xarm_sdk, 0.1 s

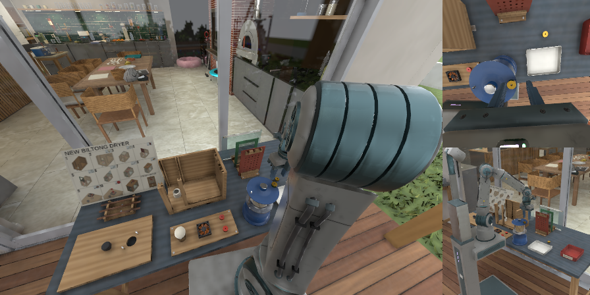R 367 -173 257, 2 0 -100, 10 -99 0, 43. Base. Camera 6 135 758, 75 -14 -65, -18 -98 0
arm.set_servo_cartesian([367.1, -172.8, 257.2, 179.9, -1.4, 6.0])
arm.set_gripper_position(329)
base.move(0.0, 0.0, 0.0)

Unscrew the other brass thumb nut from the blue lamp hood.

arm.set_servo_cartesian([354.9, -161.2, 257.8, 180.1, -0.2, -3.4])
base.move(0.1, 0.0, 0.0)
